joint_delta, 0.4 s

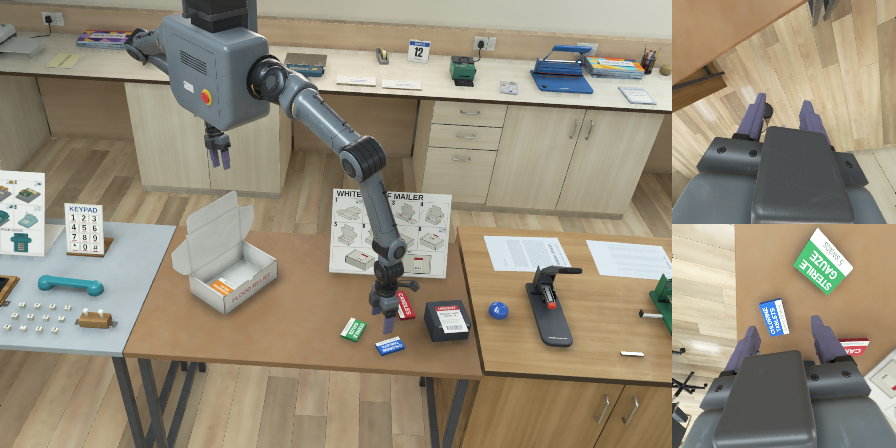R joints -31 81 -45 75 -14 7 -75, 77 -656 108, 0 1 -100, 40 92 0, 74. L joints -7 74 -50 127 -42 -32 -60, 158 276 202, -4 -22 -97, -15 97 -21, 50. Torso joints 697. Base. Camera -983 -1461 1442, 58 56 -59, 72 -70 4

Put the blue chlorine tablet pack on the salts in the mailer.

R553468501421450534423500 B500500500
